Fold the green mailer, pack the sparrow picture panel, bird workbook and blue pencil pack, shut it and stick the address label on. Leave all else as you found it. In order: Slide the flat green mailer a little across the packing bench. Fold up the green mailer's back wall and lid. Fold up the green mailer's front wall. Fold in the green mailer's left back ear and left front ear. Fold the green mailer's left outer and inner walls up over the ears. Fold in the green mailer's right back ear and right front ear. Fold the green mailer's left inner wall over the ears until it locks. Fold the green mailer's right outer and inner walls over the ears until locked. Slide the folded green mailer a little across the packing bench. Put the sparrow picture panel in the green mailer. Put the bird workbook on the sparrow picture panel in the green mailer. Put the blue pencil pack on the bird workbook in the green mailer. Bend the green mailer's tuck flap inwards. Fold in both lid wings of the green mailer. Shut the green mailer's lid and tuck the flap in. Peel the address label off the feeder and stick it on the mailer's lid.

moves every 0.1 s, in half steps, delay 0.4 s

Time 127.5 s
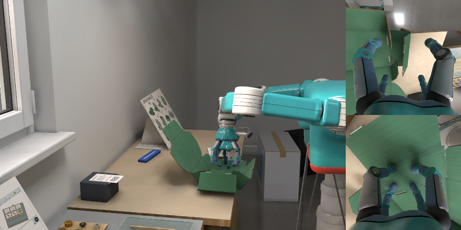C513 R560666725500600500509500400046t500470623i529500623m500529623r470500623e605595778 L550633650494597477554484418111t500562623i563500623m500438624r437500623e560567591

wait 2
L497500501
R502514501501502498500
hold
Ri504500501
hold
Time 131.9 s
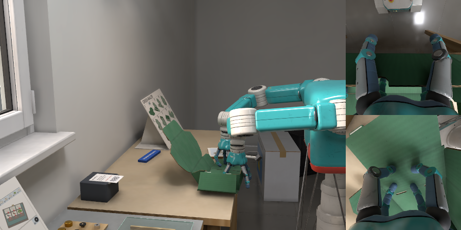C513 R560666725500600500508500400048t500470623i530500623m500531623r470500623e605595778 L565665676498600501551502414126t500572623i572500623m500427623r426500623e559588607

R501444507t500475499i532500498m500525500r464500497
R499426511500502500500t500475499i526500498m500527499r472500497
R495424525497504501500t500475500i523500499m500526499r478500499 Lr503500501
R489428544495508502500t500484501m500519499 Lt500501500
R477454565487512502500e533472539
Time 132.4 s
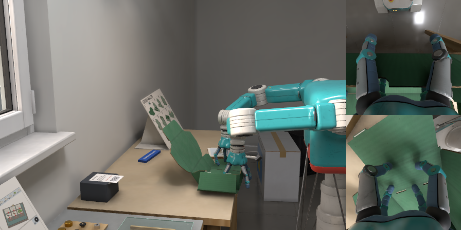C513 R561662726501600500508500400071t500457623i545500624m500541624r455500624e605594779 L565665676498600501551502414126t500572623i573500623m500427623r426500623e559588607

R464494580477516503500t500497500 Lr504500501
R457534563479512504500 Lm500502502r504500502
R459564516489502503500 Lt500499501m500503502
R467562470497494501500
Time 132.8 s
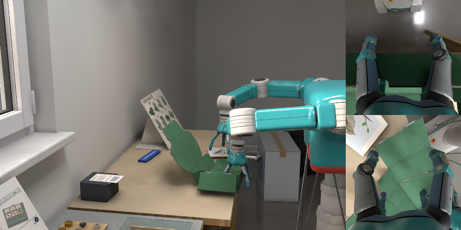C513 R559647733500600497504497400126t500429624i572500623m500571623r427500623e608586784 L565665676498600501551502414126t500573623i573500623m500427623r426500623e559588607

R479540444504490500500
R494518446509484500500 Lt500499500
R510504462510476499500 Lr504500502
R534498480511472497500
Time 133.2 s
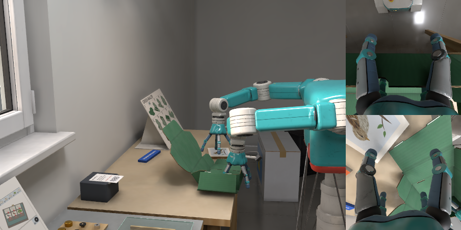C513 R550656741497599485499485401126t500427623i573500623m500573623r427500623e613590788 L564665676498600501551502414126t500574623i573500623m500427623r426500623e559587607

R557494493512470495500 Lr505500502
R567492495510476494500r502500501 Lm500503501
R566494494508486493500e512484519
R554494489506498494500r504500502
